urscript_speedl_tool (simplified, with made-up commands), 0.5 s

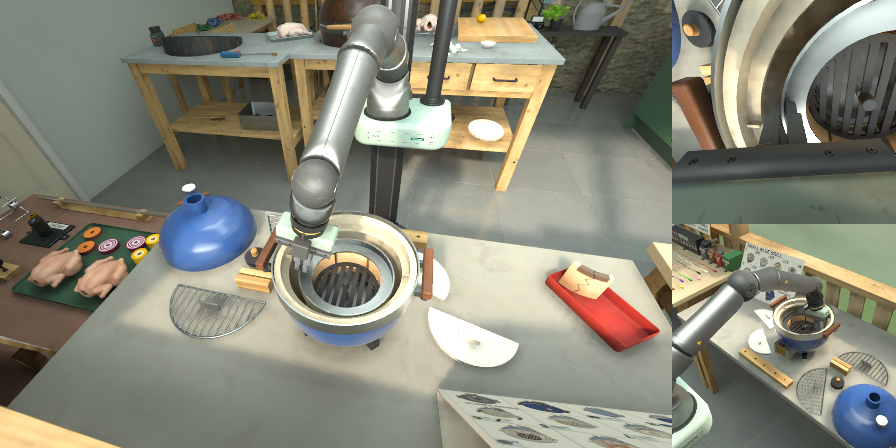R -94 506 421, -22 97 5, 95 22 -24, 6. Base. Camera 644, -3 68 73, 100 4 0

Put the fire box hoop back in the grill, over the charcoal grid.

speedl(in_tool([0.000, 0.002, 0.006, 0.01, 0.01, 0.00]), a=5)
rq_move(218)
set_base([0.000, 0.000, 0.000])
